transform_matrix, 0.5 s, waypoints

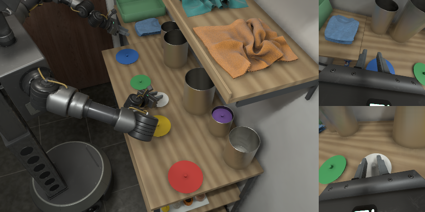R 586 -245 47, 86 19 -47, 22 -98 0, 29. L 687 221 134, 74 -28 -61, -35 -94 0, 29. Camera 12 -1069 1207, 36 51 -78, 81 -59 -1
right matrix: 0.460 0.220 0.860 0.586 0.103 -0.976 0.195 -0.245 0.882 -0.001 -0.471 0.047; gripper: 0.029
left matrix: 0.566 -0.354 0.744 0.687 -0.217 -0.935 -0.280 0.221 0.795 -0.003 -0.606 0.134; gripper: 0.029

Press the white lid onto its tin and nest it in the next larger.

right matrix: 0.460 0.220 0.860 0.586 0.103 -0.976 0.194 -0.246 0.882 -0.001 -0.471 0.043
left matrix: 0.567 -0.353 0.745 0.687 -0.216 -0.936 -0.279 0.221 0.795 -0.003 -0.606 0.134
